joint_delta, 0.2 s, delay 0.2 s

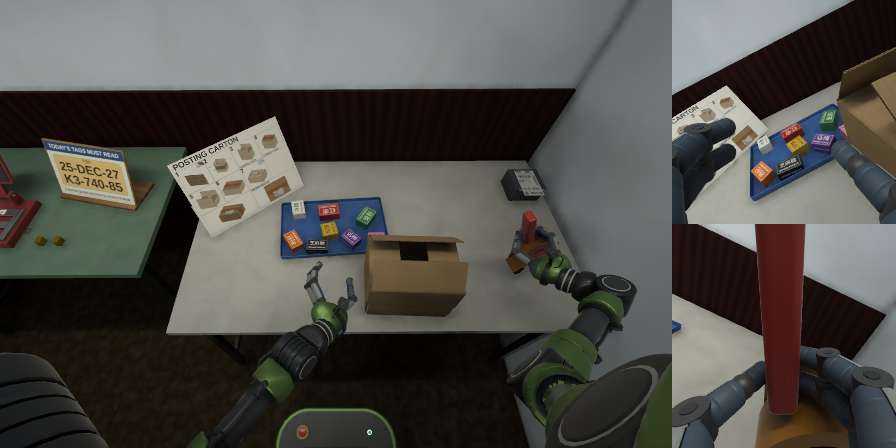R joints 53 21 59 65 -93 -30, 591 -535 271, 98 12 -13, 17 -86 48, 16, tips 0 -18 146, 12 16 147, -12 14 146. L joints -38 -24 108 10 -21 61, 465 6 268, 99 -7 -15, -14 -85 -50, 79, tips 0 49 145, 12 -48 147, -12 -47 146. Torso joints 784. Base. Head 0 55. Camera 105 -2 1019, 57 0 -82, 0 -100 0

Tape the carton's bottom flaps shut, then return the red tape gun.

R510498507550486561485t500523490i500481491m500488495 L539533411245638424501t500500500i500500500m500500500 E500500
